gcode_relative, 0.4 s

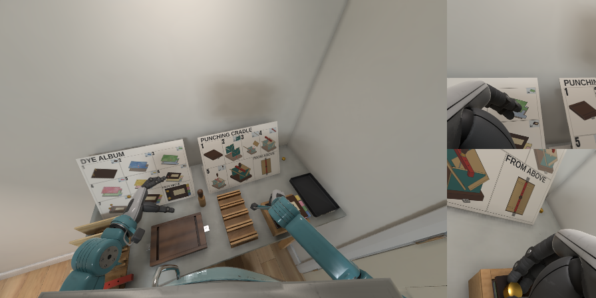R 370 -222 74, 0 1 -100, 88 -48 -1, 13, tips 14 32 124, 25 60 125, 6 60 125. L 360 191 230, 49 -60 -63, -87 -39 -31, 96, tips 15 12 123, 21 -106 124, 4 -106 125. Base. Camera 101 -3 717, 70 -2 -72, -3 -100 0

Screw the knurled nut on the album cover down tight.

T1 G91 G1 X-0.7 Y0.6 Z0.6 A0.1 B-0.1 C-20.3 S0.5
